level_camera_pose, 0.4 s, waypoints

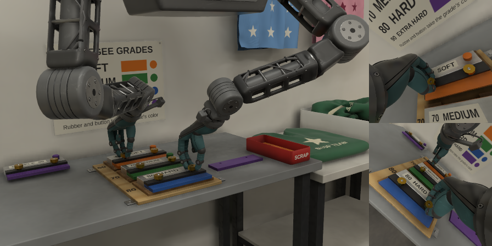R 11 333 1019, 0 100 0, -69 0 73, 16, tips 13 30 124, 24 63 125, 6 61 125, -10 43 56. L -196 333 1160, 0 100 0, 69 0 -72, 17, tips 13 -31 124, 24 -62 126, 6 -63 126, -10 -40 61. Base. Camera 1236, -1 21 98, 100 3 0
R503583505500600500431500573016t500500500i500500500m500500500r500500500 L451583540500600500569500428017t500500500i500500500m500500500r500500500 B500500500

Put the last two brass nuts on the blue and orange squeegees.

R502583504500600500402500521027t499494500i500506500m500506500 L451583540500600500515500401002t503489497i499505498m501507498r500499497
